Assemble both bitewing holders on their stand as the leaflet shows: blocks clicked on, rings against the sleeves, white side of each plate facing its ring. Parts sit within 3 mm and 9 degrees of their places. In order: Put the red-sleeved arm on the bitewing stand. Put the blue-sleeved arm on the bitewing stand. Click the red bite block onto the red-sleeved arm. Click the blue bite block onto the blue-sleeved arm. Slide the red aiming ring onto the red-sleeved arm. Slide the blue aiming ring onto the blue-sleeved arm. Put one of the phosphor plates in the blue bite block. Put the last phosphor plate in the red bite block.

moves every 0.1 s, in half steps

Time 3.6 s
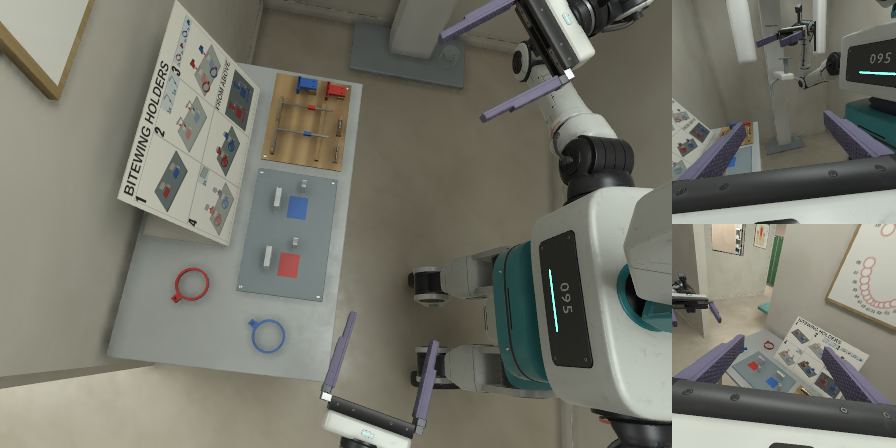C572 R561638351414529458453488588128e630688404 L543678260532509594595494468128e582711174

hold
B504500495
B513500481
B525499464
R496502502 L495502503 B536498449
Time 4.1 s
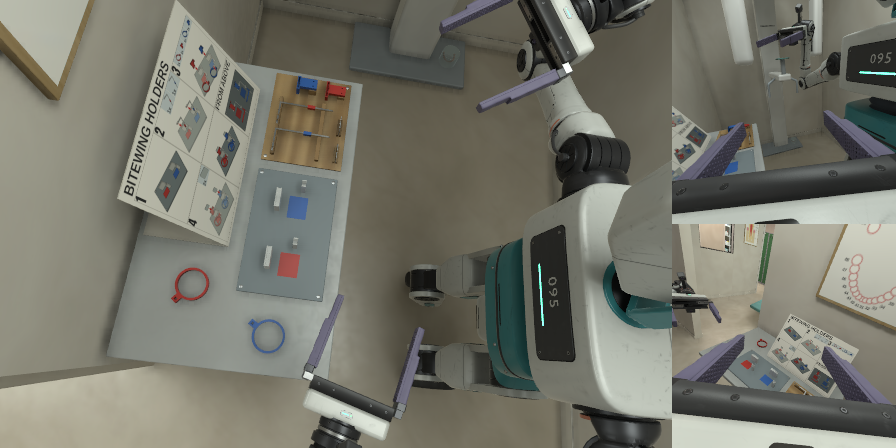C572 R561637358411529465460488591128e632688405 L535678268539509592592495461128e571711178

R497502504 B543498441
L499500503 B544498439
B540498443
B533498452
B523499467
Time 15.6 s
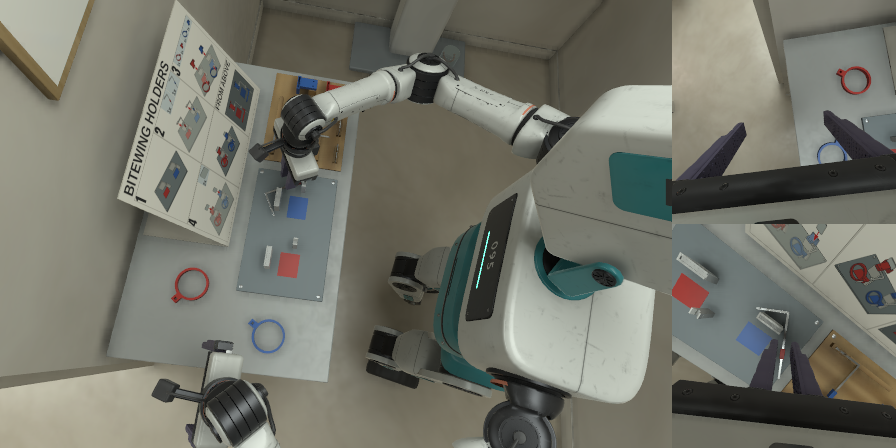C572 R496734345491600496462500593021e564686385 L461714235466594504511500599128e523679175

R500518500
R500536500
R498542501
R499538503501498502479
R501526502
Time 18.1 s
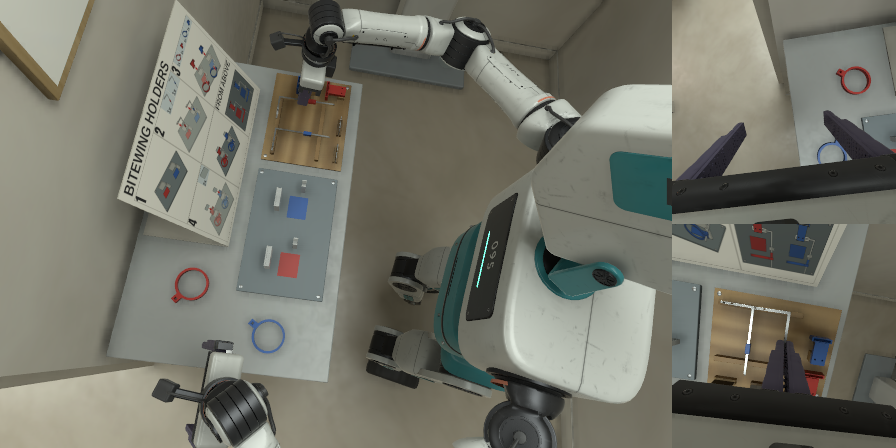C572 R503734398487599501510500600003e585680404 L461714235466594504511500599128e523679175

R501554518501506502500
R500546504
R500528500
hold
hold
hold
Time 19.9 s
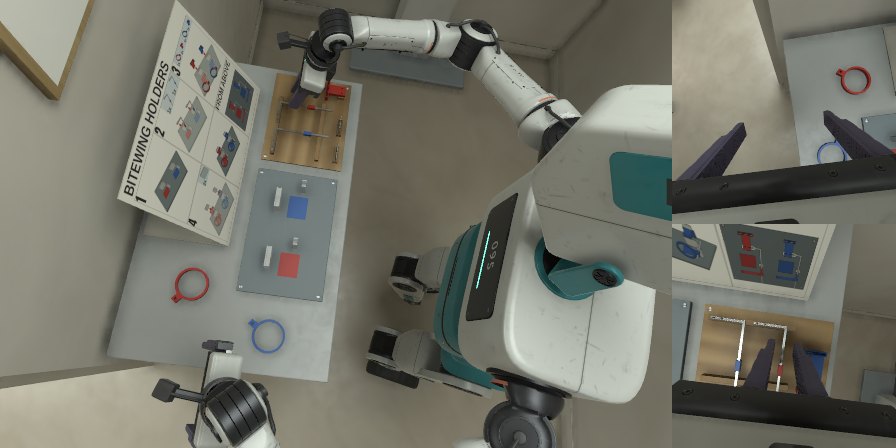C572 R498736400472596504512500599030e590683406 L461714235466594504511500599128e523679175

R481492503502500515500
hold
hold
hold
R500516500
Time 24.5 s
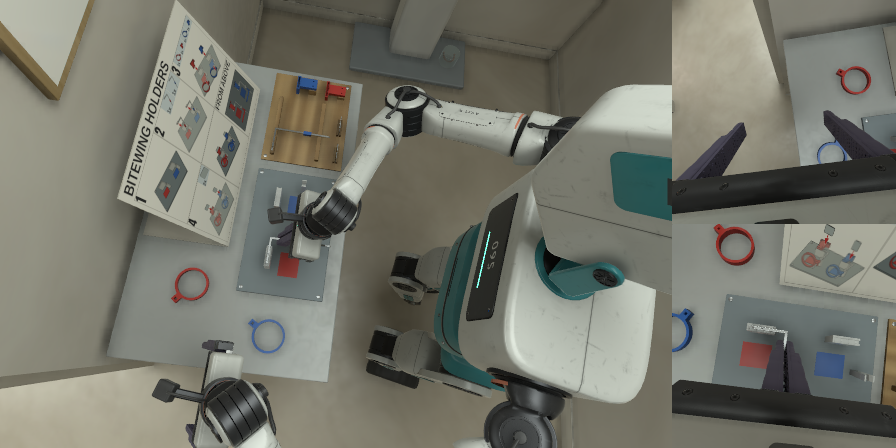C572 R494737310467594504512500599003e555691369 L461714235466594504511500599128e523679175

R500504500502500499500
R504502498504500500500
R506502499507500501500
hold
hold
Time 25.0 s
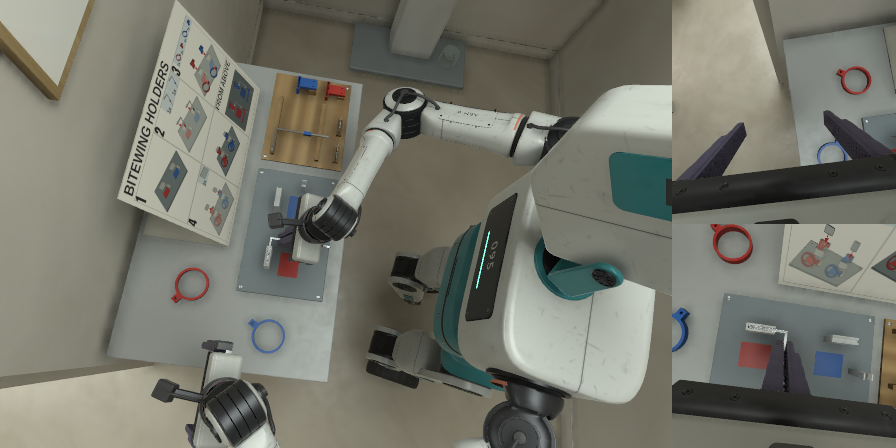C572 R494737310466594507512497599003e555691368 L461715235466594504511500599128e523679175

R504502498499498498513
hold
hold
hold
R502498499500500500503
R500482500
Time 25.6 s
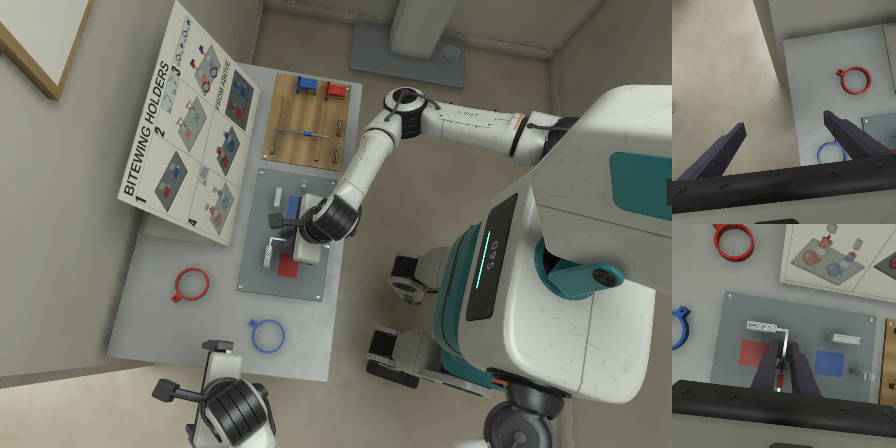C572 R495737309467594507511497599019e555691368 L461714235466594504511500599128e523679175

R500464500500500500511
R500454500e488468502
R500454500e486458503
R500470500e492468507
R500490500e496486502
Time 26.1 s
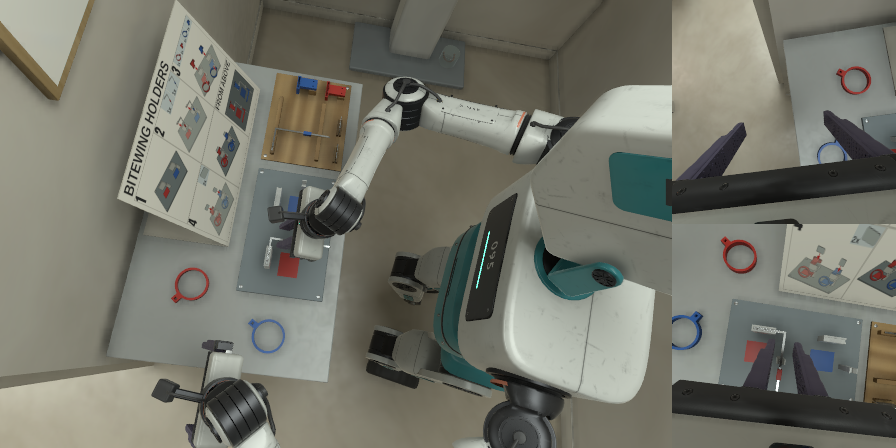C572 R495727309466594507511497599030e552683368 L461714235466594504511500599128e523679175

hold
hold
R499502523
R498506551
R500510578
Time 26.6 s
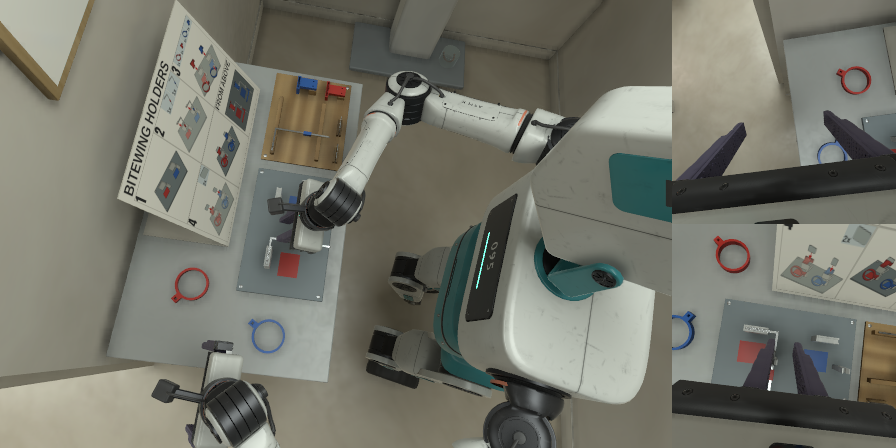C572 R495727315467594507512497599030e554683373 L461714235466594504511500599128e523679175

R498510597497500499500
R497512607
R498512608
R498512608
R496512609498500501500
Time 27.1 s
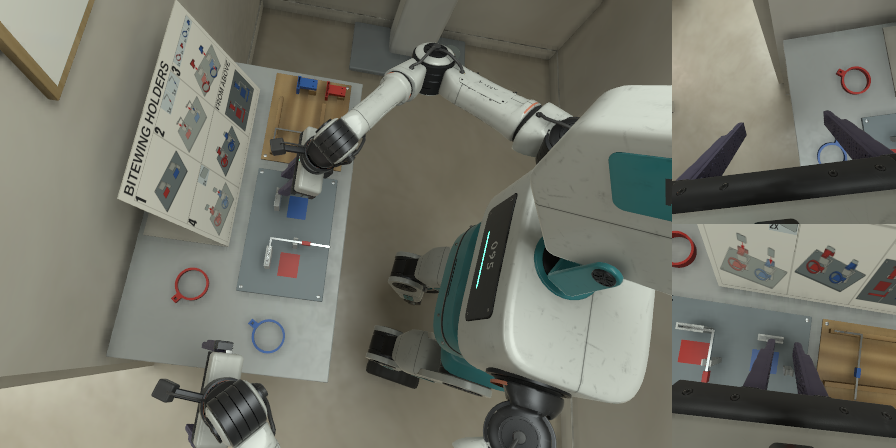C572 R494730344467594506511498599030e569684391 L461714235466594504511500599128e523679175

R497512611
R499512610
R499512606
R499512601
R497508582498500501500
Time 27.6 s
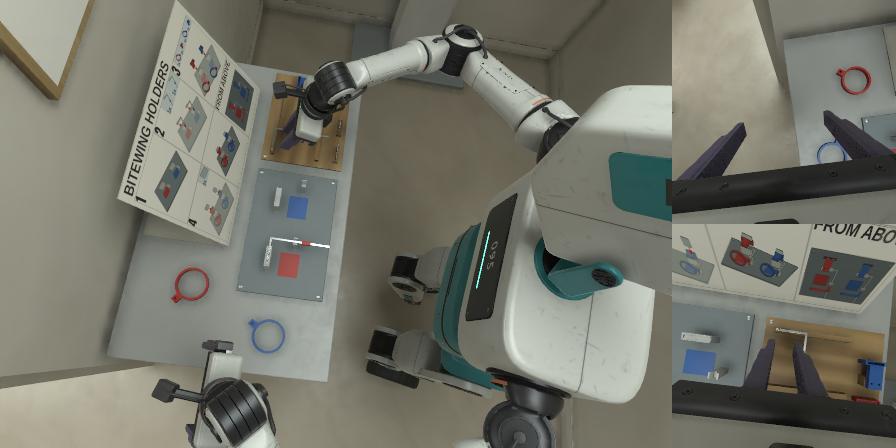C572 R494734374467594505511499599030e583683402 L461714235466594504511500599128e523679175

R499506556
R499502528
hold
R500500500
R500500500
R500504500
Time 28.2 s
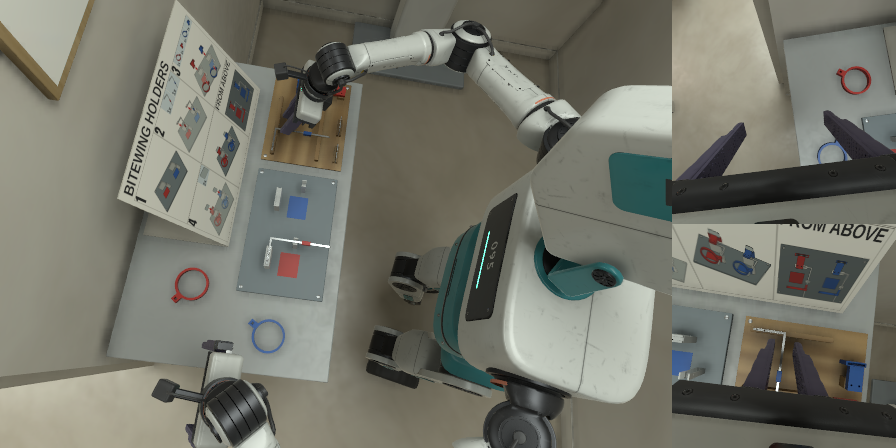C572 R494735381466594504511500599030e586682404 L461714235466594504511500599128e523679175

R500516500
R499532498
R499538498
R500534500500500500470
R500522500
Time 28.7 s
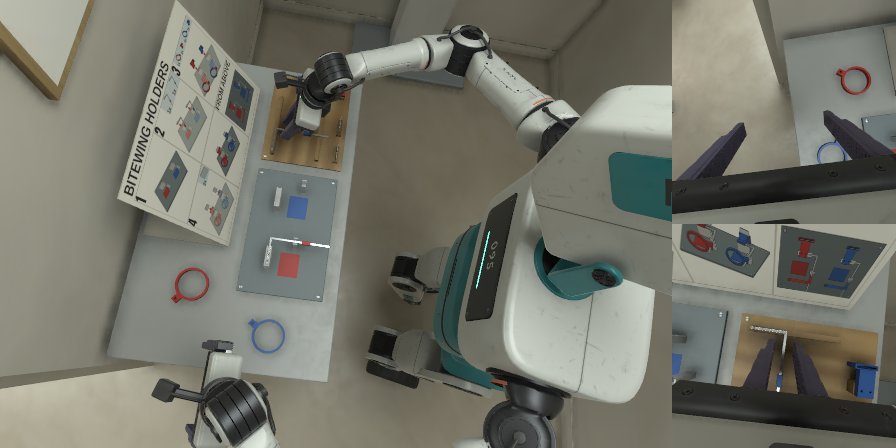C572 R493742381466594504511500599030e587685403 L461714235466594504511500599128e523679175

R500510500
hold
hold
hold
hold
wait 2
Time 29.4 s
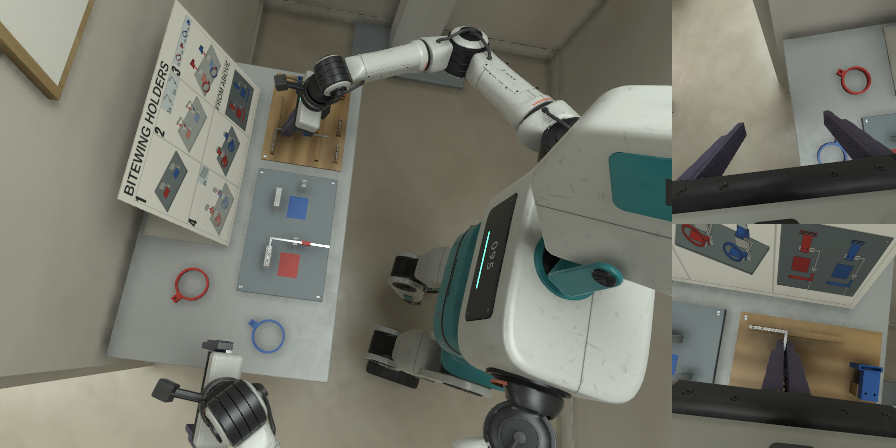C572 R493743381466594504511500599003e587686403 L461714235466594504511500599128e523679175

R500482500
R500464496
R504460475
R507464446
R509474417
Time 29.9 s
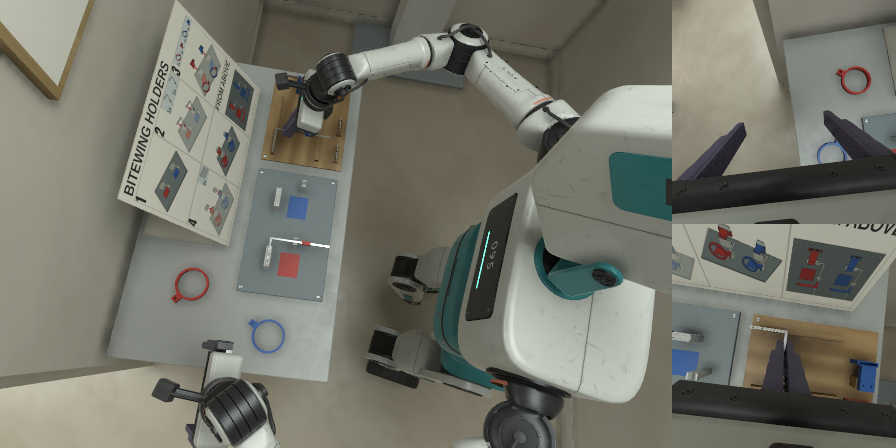C572 R494735375466594504511500599003e585683403 L461714235466594504511500599128e523679175

R513486395
R515492387
R514494392
R509500417
R507508446
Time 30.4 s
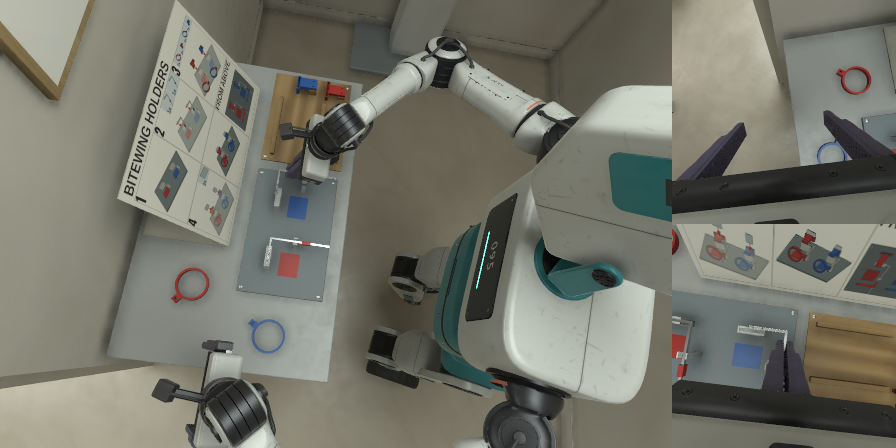C572 R497733348466594504511499599003e574686395 L461715235466594504511500599128e523679175

R504508475
hold
hold
R500500500
R500502500
R502508499
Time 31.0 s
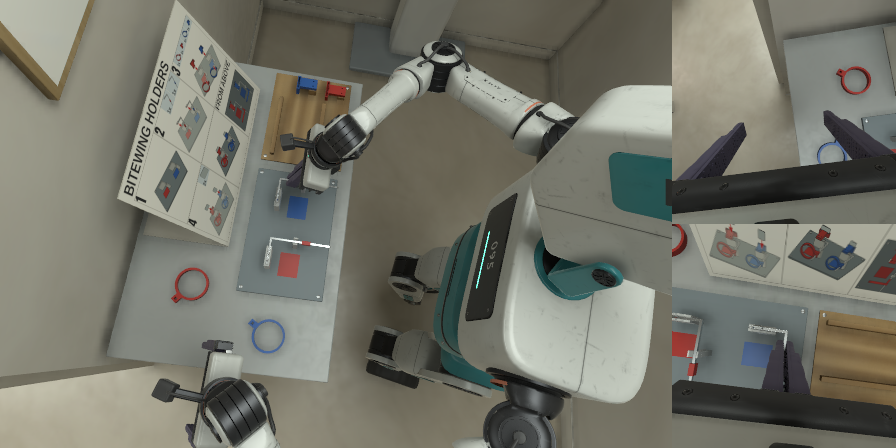C572 R498734344466594504511500599003e573687394 L461714235466594504511500599128e523679175

R503512501
R503510501
R500508500
hold
R498502501
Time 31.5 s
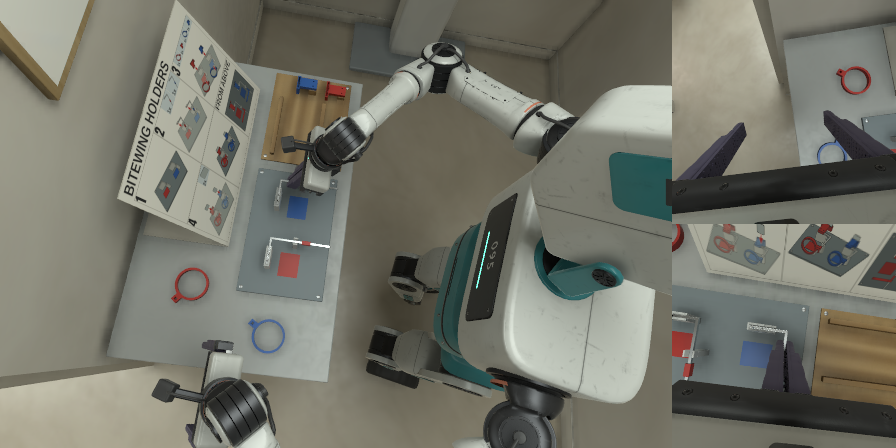C572 R498736344466594504511500599003e573688394 L461714235466594504511500599128e523679175

R496504502
hold
R497504499
R500502500
R504502498504500500500
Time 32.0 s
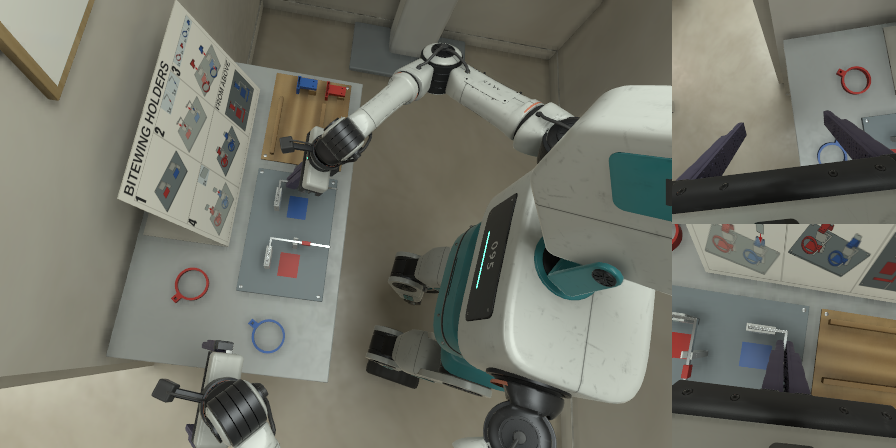C572 R498737344466594504511500599003e573688394 L461714235466594504511500599128e523679175

R506502499506500499500
R504502498504500500500
hold
hold
R504502498499500498513
hold
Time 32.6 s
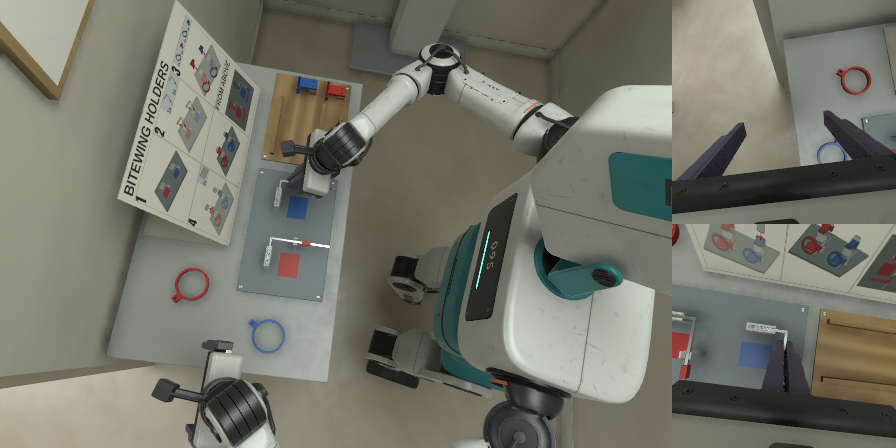C572 R498737344466594507512497599003e572688393 L461715235466594504511500599128e523679175

hold
hold
hold
hold
R500490500500500500503
R500472500
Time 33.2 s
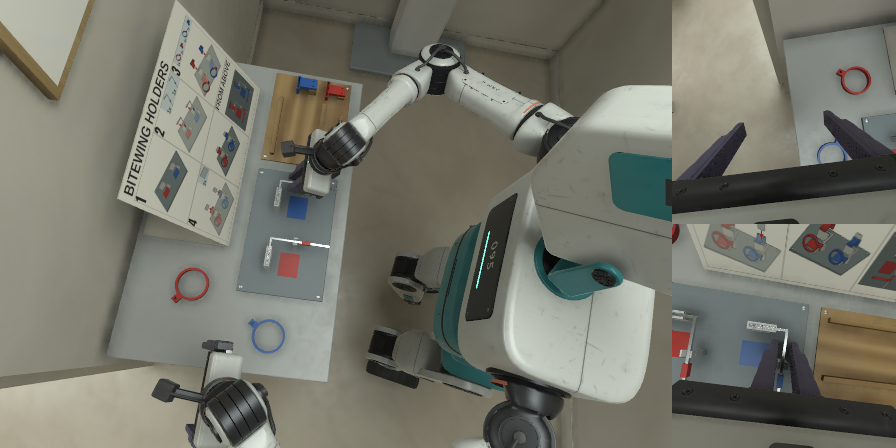C572 R499737344467594507512497599019e572688393 L461714235466594504511500599128e523679175

R500458500500500500511
R500452500
R500462500
R500482500
hold
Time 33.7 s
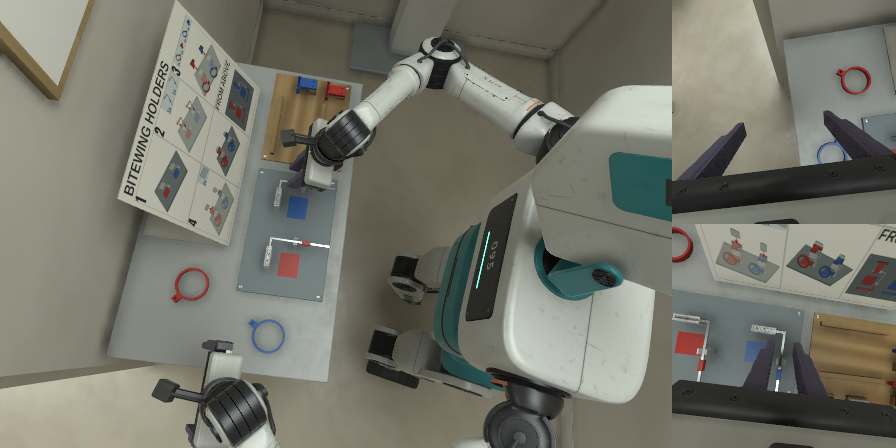C572 R499727344467594507512497599030e570683393 L461714235466594504511500599128e523679175

hold
R508502523
R520504548500500500504
R532506574498500501500
R539508591498500501507
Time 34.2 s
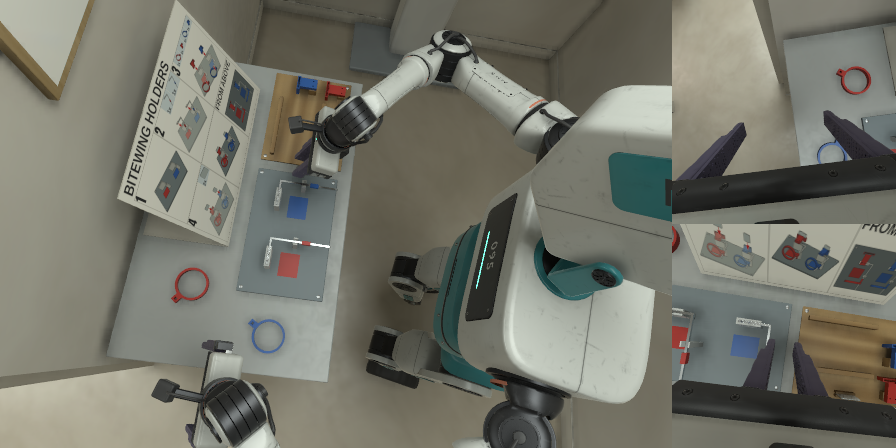C572 R503728354466594507512497599034e579683399 L461715235466594504511500599128e523679175

R541508599
R541508603
R543510602499500498500
R543508602497500499505
R543508602
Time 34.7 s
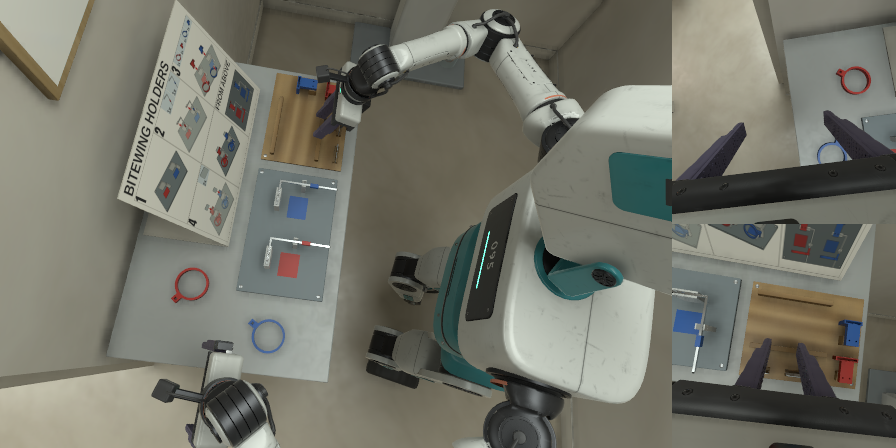C572 R515730382466594505511499599042e604679411 L461714235466594504511500599128e523679175

R543508602500500500503
R542508600500500500500
R539506595
R531506577
R523504554
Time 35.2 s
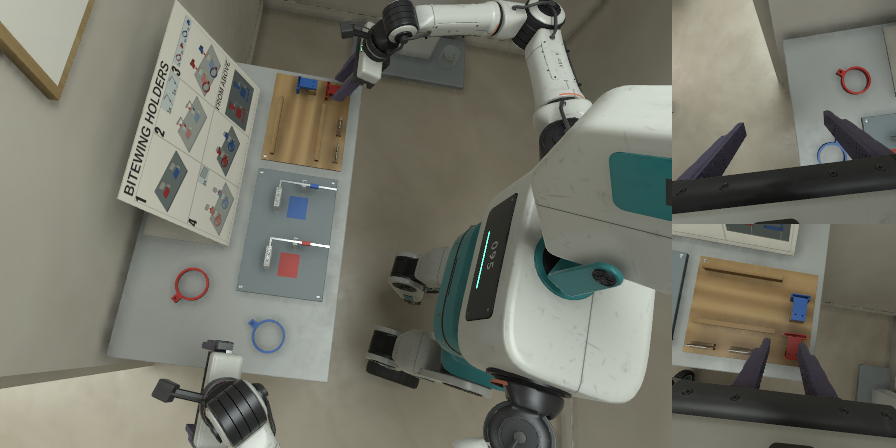C572 R525732408466594504511499599045e623673414 L461714235466594504511500599128e523679175

R513502527500500500500
hold
hold
hold
hold
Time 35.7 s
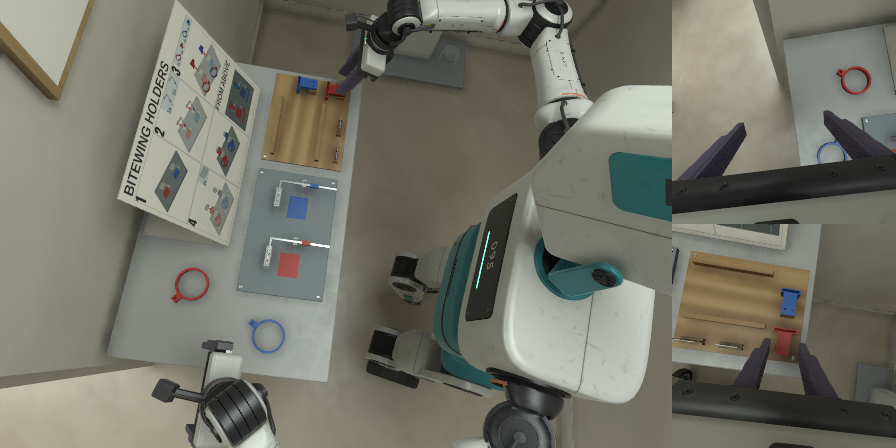C572 R527732412466594504511500599045e625672414 L461715235466594504511500599128e523679175

R500516500
R500534500
R498540501
R498534501500500500460
R500522500500500500460
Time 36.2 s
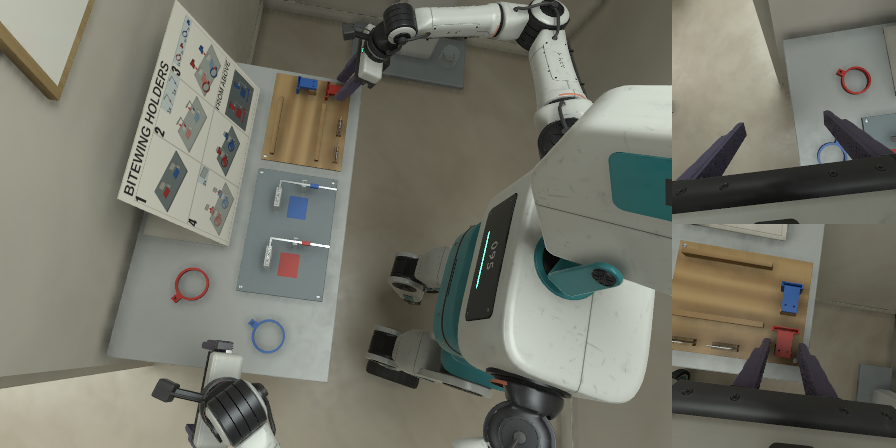C572 R527740412466594504511500599045e624674414 L461714235466594504511500599128e523679175

R500508500500500500460
R500502500500500500463
hold
hold
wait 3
R502484499
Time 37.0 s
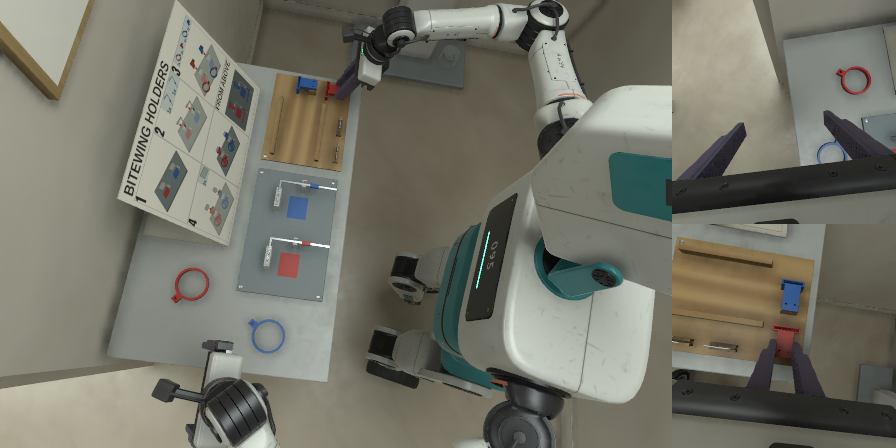C572 R527741412466594504511500599025e624674414 L461715235466594504511500599128e523679175

R501464497
R494444489
R488436475
R476458440e469500501
R466486409
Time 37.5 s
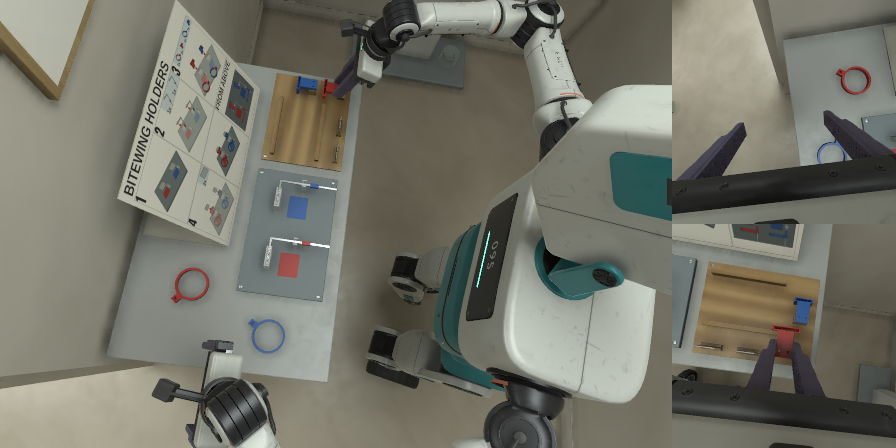C572 R523728402466594504511500599025e621673414 L461714235466594504511500599128e523679175

R461498396
R462500393
R461500396498500501500
R461500396
R461500396
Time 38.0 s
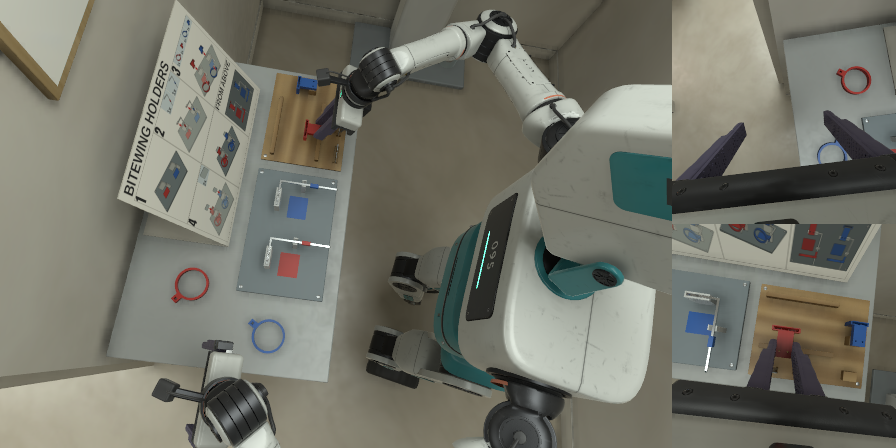C572 R512728372466594504511500599025e600680410 L461714235466594504511500599128e523679175

R461500396
R460498394
R462500393e409508447
R461498396
R462498398499502503500
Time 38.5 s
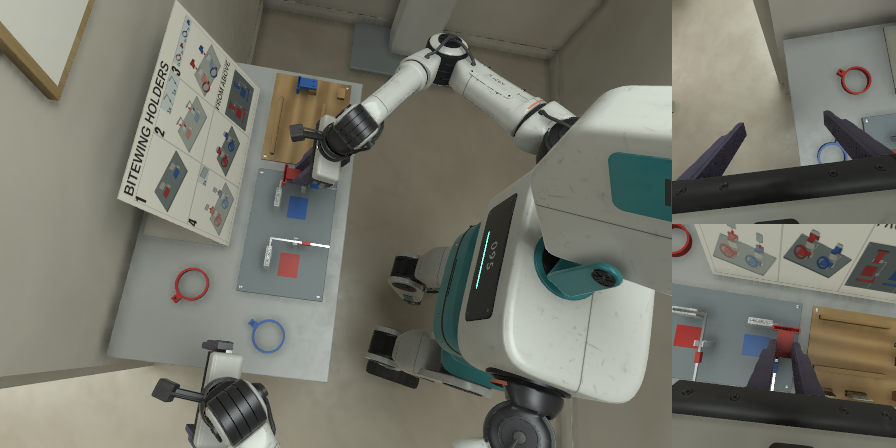C572 R501728343466594504512500599025e575684396 L461715235466594504511500599128e523679175

R463500395
R461500396
R460498394
R461498396
R462498398
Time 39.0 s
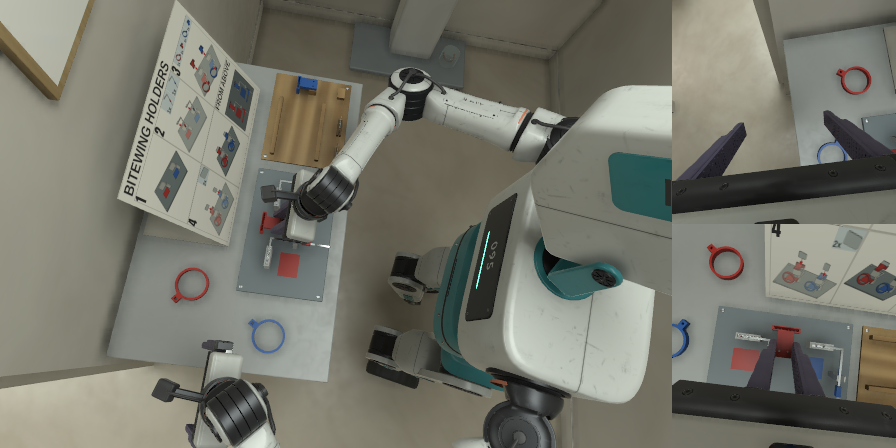C572 R490728314466594504513500599025e555684374 L461714235466594504511500599128e523679175

R465502403
R474506428
R482512455
R491510480
hold
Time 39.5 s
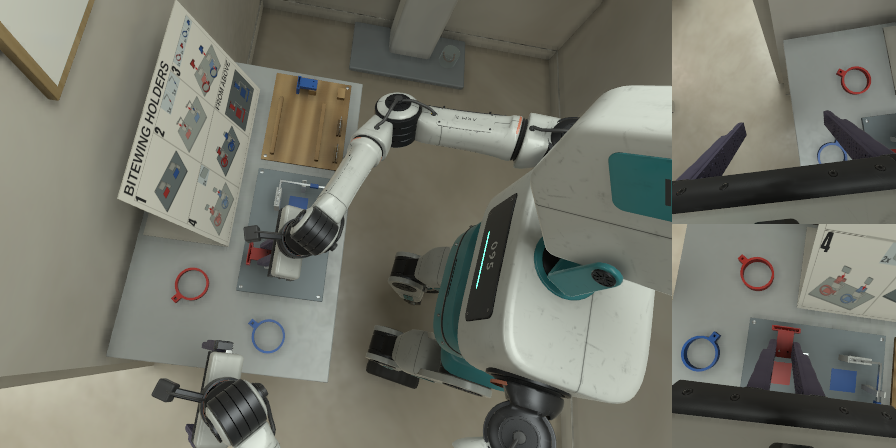C572 R485730299465594504512500599025e548683358 L461714235466594504511500599128e523679175

hold
hold
R500506500
R500510500
R500508500
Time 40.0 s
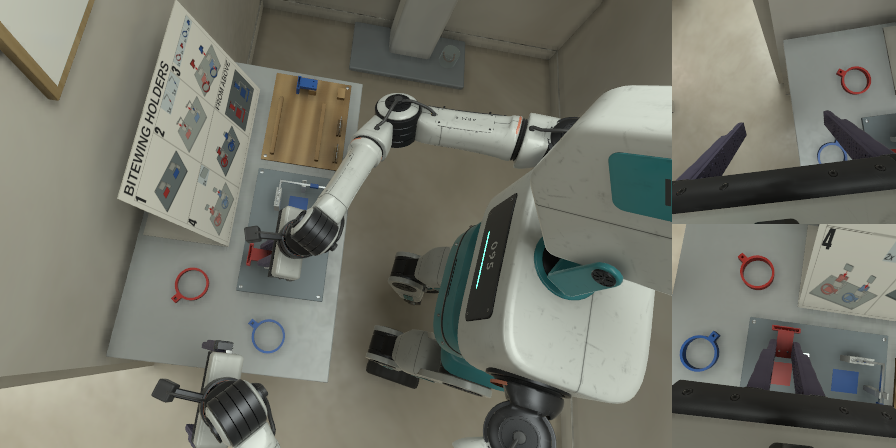C572 R485731299465594504512500599025e548683358 L461714235466594504511500599128e523679175

R501506502
R501506502
R500506500
R500506500
R500506500
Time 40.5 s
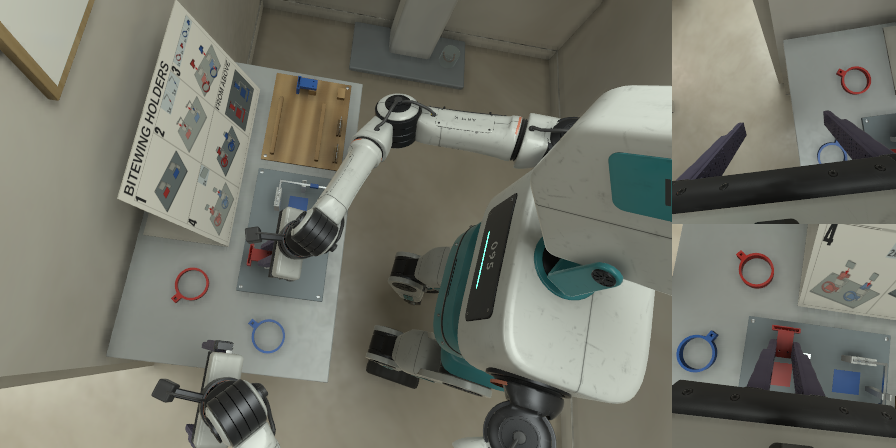C572 R485733300465594504512500599025e549684359 L461715235466594504511500599128e523679175

R500506500
R500506500
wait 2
R500510500
R500516500
R500522500
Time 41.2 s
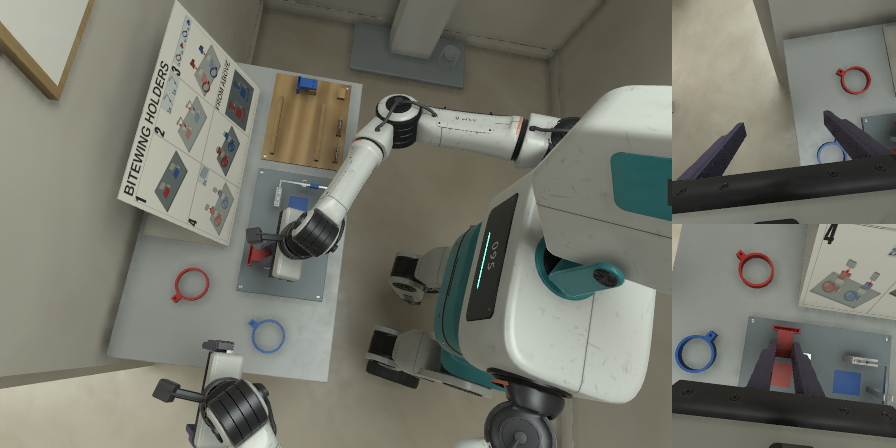C572 R485733300465593504512500599025e549685359 L461714235465594504511500599128e523679175

R500528500
hold
hold
R500514500
R500504500
R500502500
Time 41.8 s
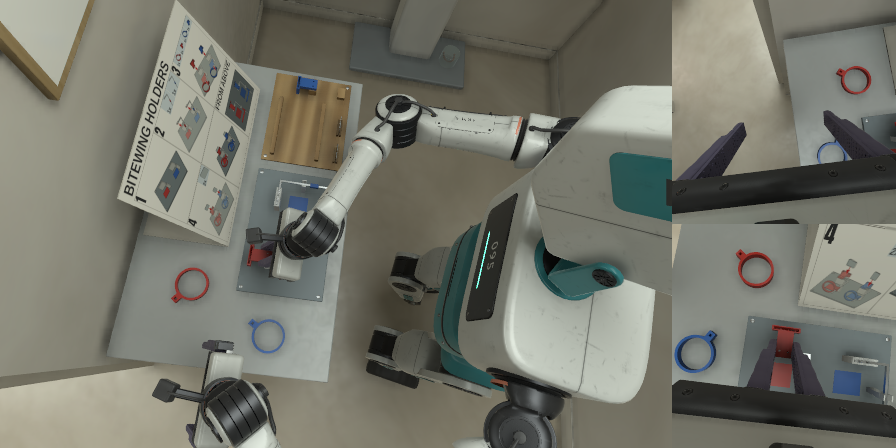C572 R485733300465594504512500599025e549685359 L461715235466594504511500599128e523679175

hold
hold
hold
R500502500498500501513
hold
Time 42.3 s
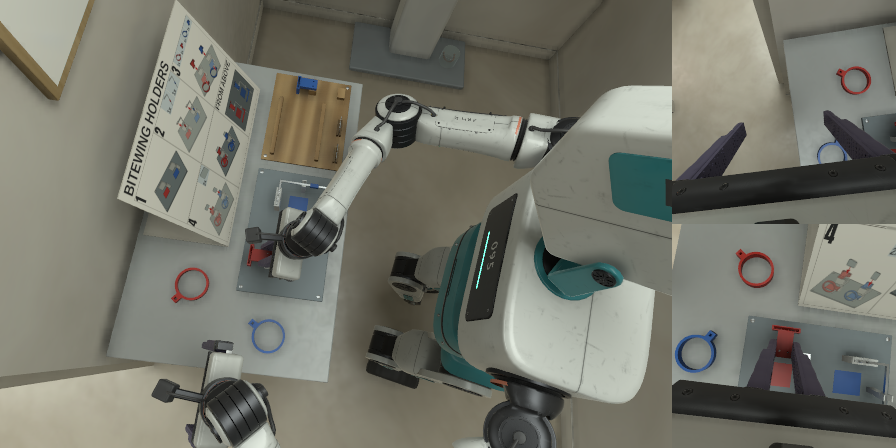C572 R485733300465594504512501599025e549685359 L461714235466594504511500599128e523679175

hold
hold
R499496498
R500480500
R500462500
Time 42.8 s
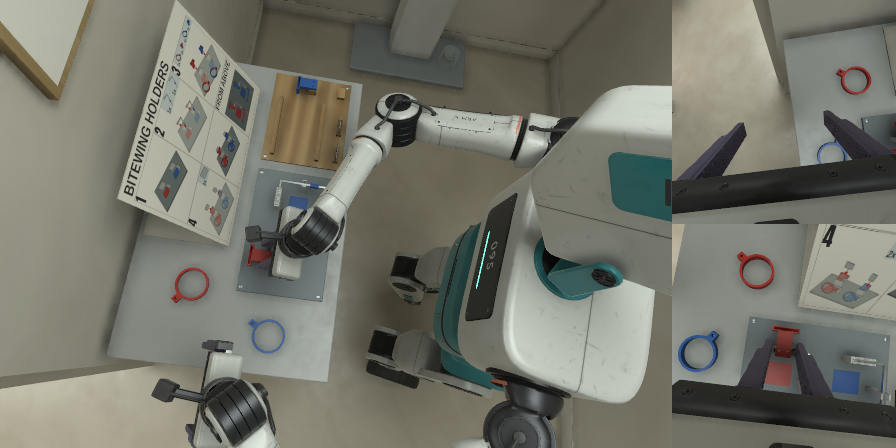C572 R485731300465594503512501599038e549684359 L461714235466594504511500599128e523679175

R500452500
R500454500
R499472498
hold
R500500500
hold
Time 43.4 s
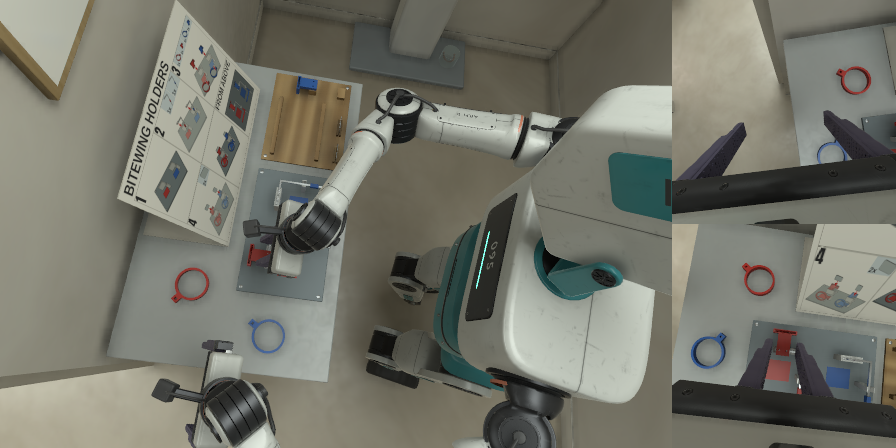C572 R485723300465594503512501599038e547679359 L461714235466594504511500599128e523679175

R502500504
R505502525
R510504552
R516506583
R520506603501500497503
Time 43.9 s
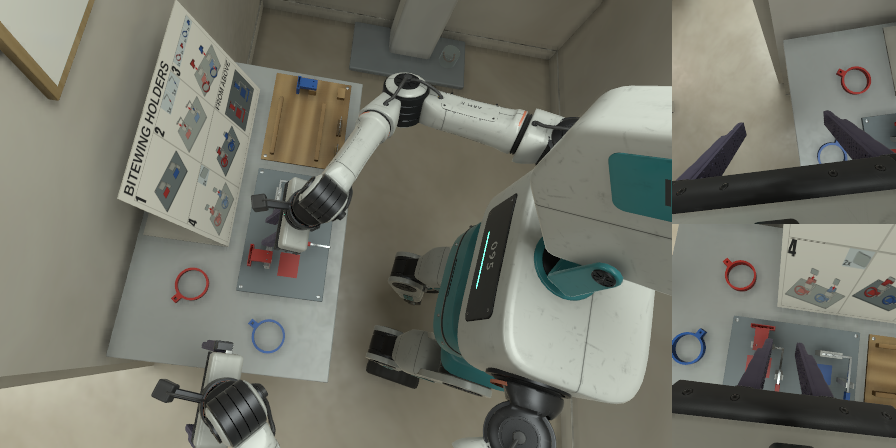C572 R488724314465594503512501599038e551681368 L461714235466594504511500599128e523679175

R523506613
R524508615
R524508615
R523508613
R523508613
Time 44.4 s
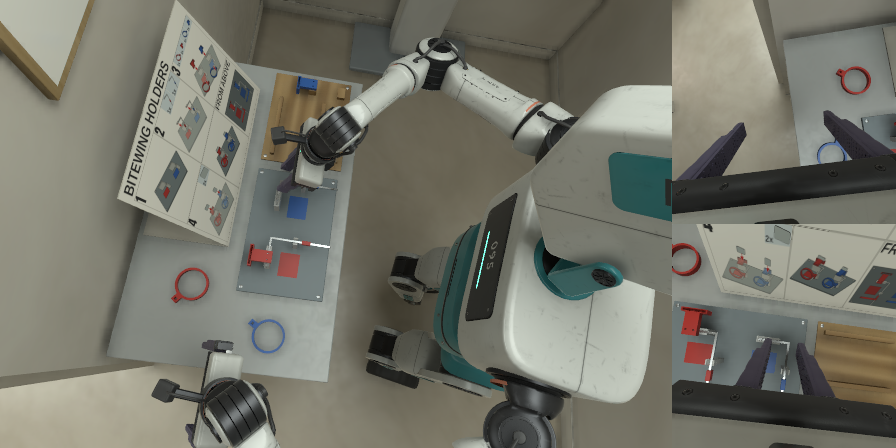C572 R494726345465594504512501599041e568682391 L461714235466594504511500599128e523679175

R523508613
R522506614
R522508614502500499503
R523508615
R524508615499500498504
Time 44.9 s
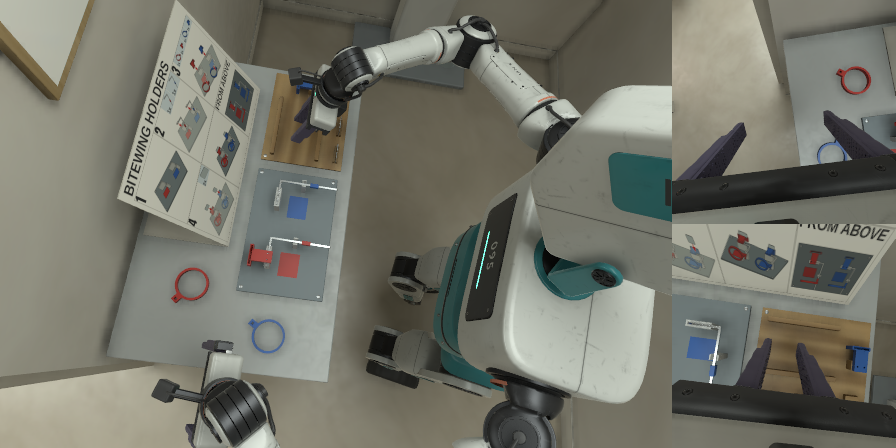C572 R501728378466594504512500599041e588681406 L461714235466594504511500599128e523679175

R524506615
R523506613500500500505
R522508611
R520506607
R518504586
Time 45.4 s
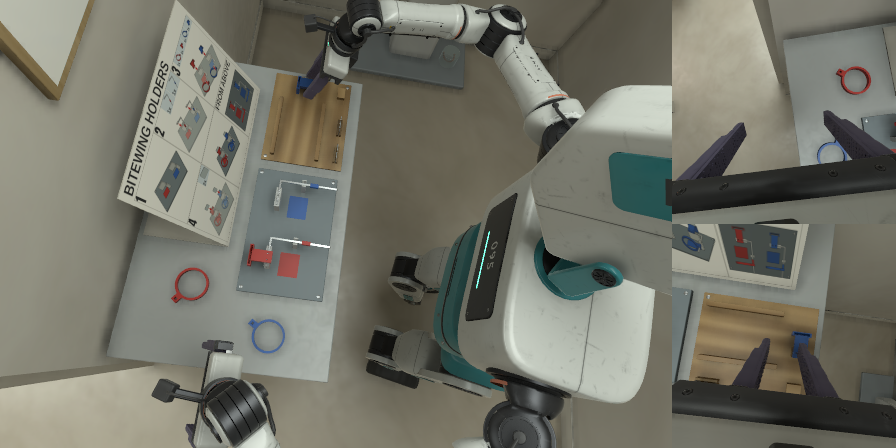C572 R507729408466594503511501599046e603678411 L461714235466594504511500599128e523679175

R513504561
R506502531
hold
R500500500
R500500500502500499500
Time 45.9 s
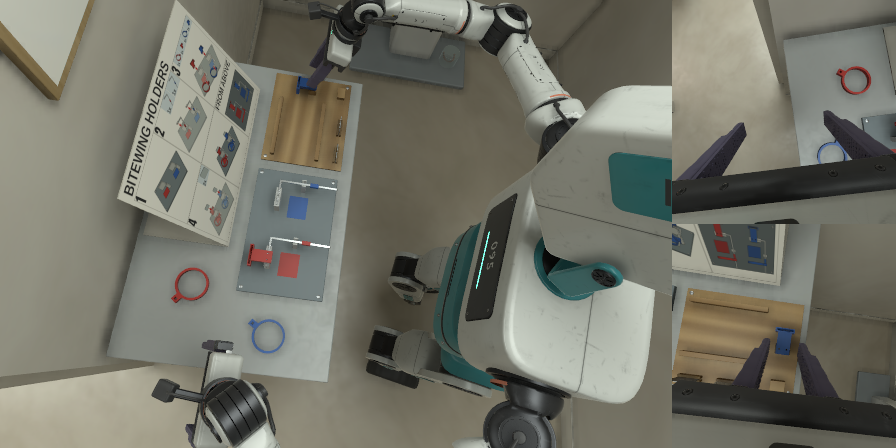C572 R509730414466594503511501599046e606677412 L461714235466594504511500599128e523679175

hold
R499504498
R499518498
R500532500
R500538500
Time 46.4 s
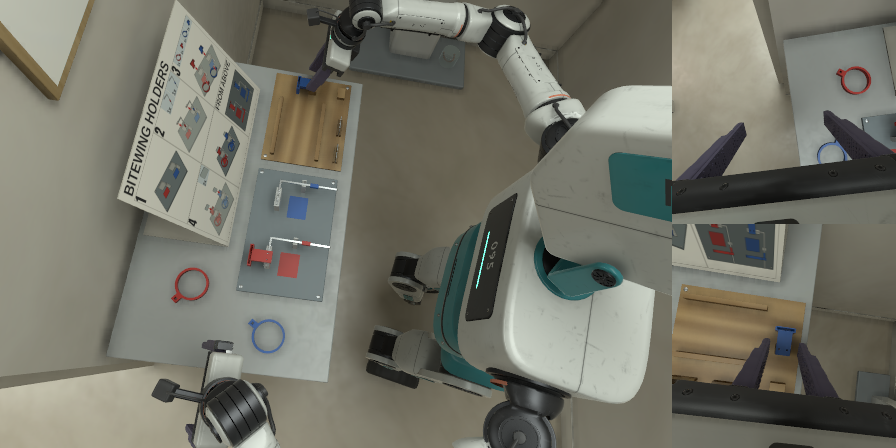C572 R508735414467594504511500599046e606678412 L461714235466594504511500599128e523679175

R500534500501500502460
R500522500501500502460
R500508500500500500460
R498502501500500500460
R498500501500500500475
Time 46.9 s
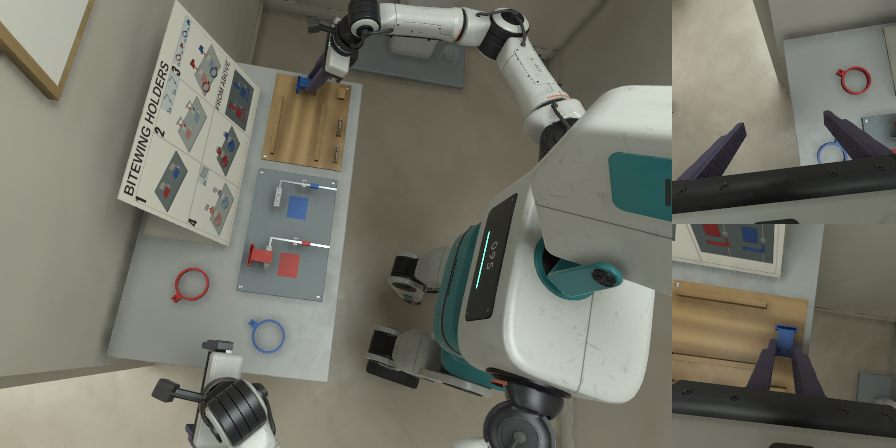C572 R508739414466594504511500599025e606680411 L461714235466594504511500599128e523679175

R500500500
hold
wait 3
R500484500
R500468496
R495466475
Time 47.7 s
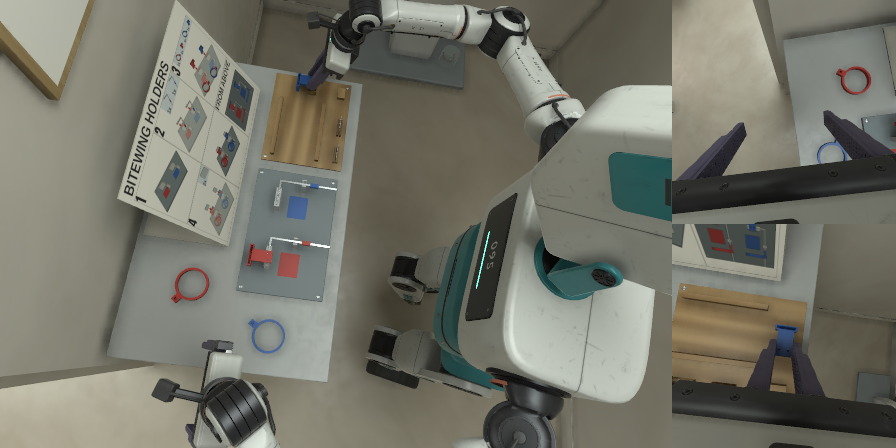C572 R508734413466594504511500599025e606679412 L461714235466594504511500599128e523679175

R488472449
R481482424
R476492403
R474494395
R474494395
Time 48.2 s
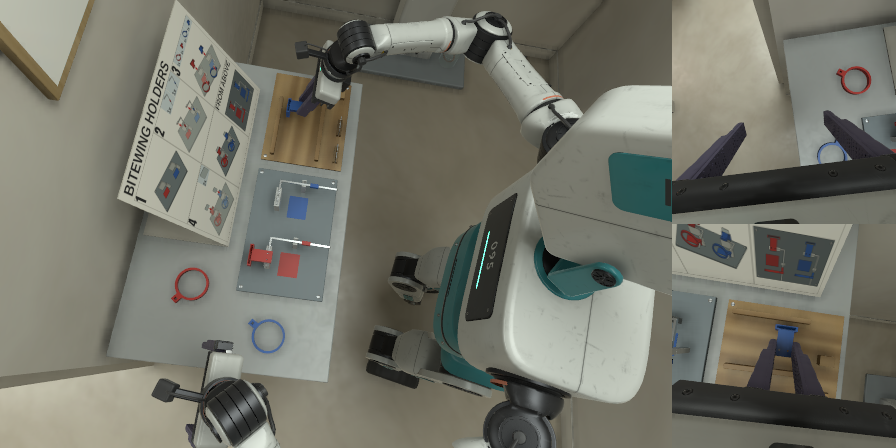C572 R502730389466594504512500599025e597680409 L461714235466594504511500599128e523679175

R477496396
R477496396
R474494395
R474494395
R475494397
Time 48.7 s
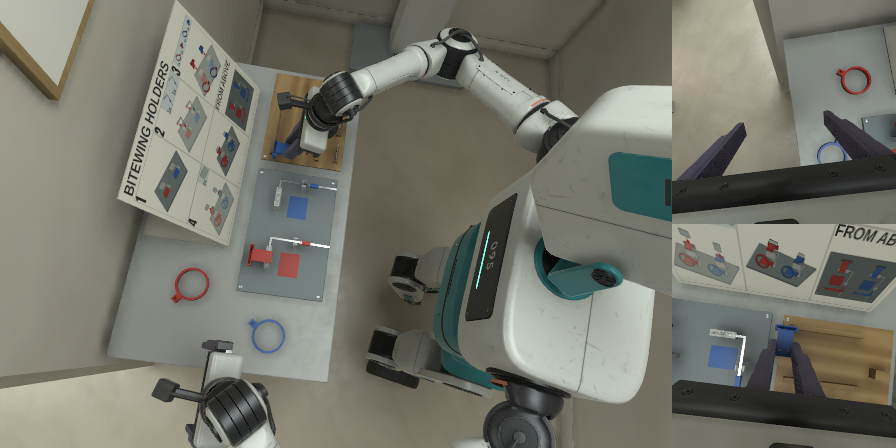C572 R495729359466594504512500599025e580684400 L461714235466594504511500599128e523679175

R475496397
R476496399
R477496405
R484504429
R489510456
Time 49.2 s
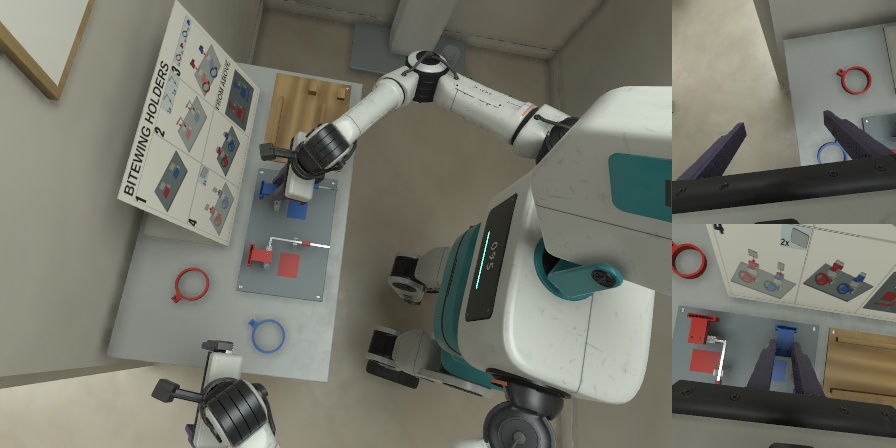C572 R490729336467594504512499599025e563685385 L461715235466594504511500599128e523679175

R496510480498500501500
hold
hold
hold
R500502500
R500506500
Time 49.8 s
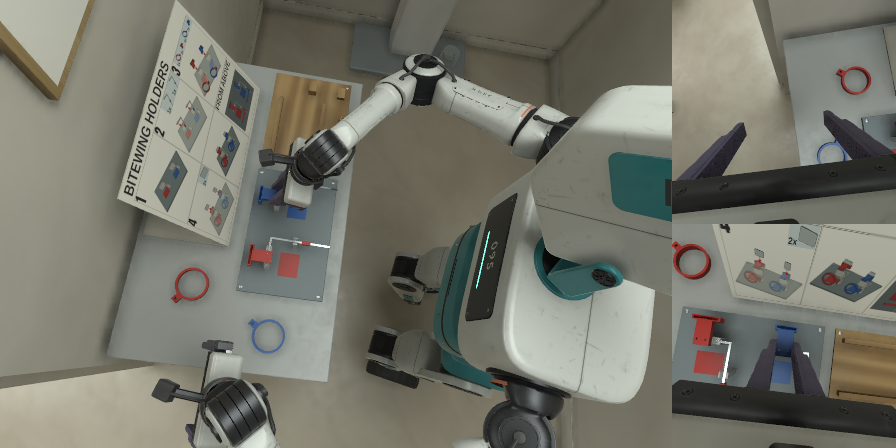C572 R489730334466594504512500599025e563686384 L461714235466594504511500599128e523679175

R500508500
R500508500
R500506500
R500506500
R501506502
